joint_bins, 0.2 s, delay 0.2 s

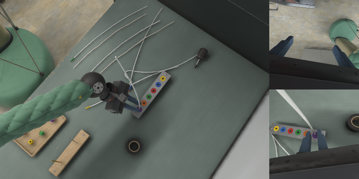R joints 99 8 -107 89 51 -49 72, 885 259 64, 65 37 -67, 49 -87 0, 17. L joints 118 5 62 133 53 88 35, 153 641 321, 0 0 -100, 0 -100 0, 110. Torso joints 515. Camera 1042 65 1135, -19 21 -96, 71 71 2

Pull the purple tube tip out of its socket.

128 128 128 128 128 128 128 1 128 128 128 128 128 128 128 255 128
